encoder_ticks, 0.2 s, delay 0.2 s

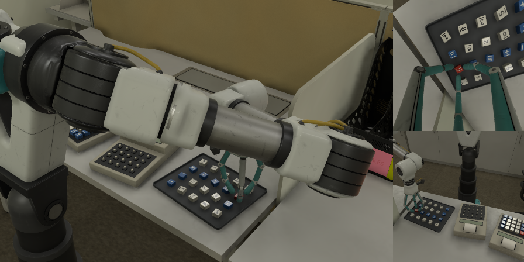R joints 62 55 -89 122 63 -80 36, 460 -214 25, 0 0 -100, 84 54 0, 29, tips 0 -21 199, 18 11 200, -18 10 199. Torso joints 378. Camera -344 -670 821, 67 50 -55, 61 -79 1
2757,2674,1032,3432,2764,1142,2462,29,0,-21,199,18,11,200,-18,10,199,378

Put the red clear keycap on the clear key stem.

2754,2672,1023,3425,2756,1154,2462,5,0,-14,198,11,7,198,-12,7,198,378
